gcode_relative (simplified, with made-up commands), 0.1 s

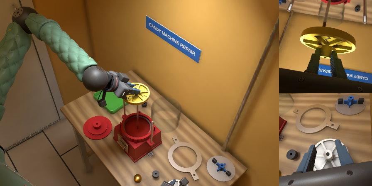R 634 -321 81, 71 28 -64, 37 -93 0, 44. L 668 10 354, 75 -10 -65, 13 99 0, 23. Base. Camera 206 -578 1121, 44 53 -73, 77 -63 1

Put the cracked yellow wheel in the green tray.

T1 G91 G1 X-0.3 Y0.2 Z0.4 A0.1 B-0.1 C0.4 S43.7
T2 G91 G1 X5.1 Y22.6 Z-3.8 A0.1 B0.0 C0.7 S10.5
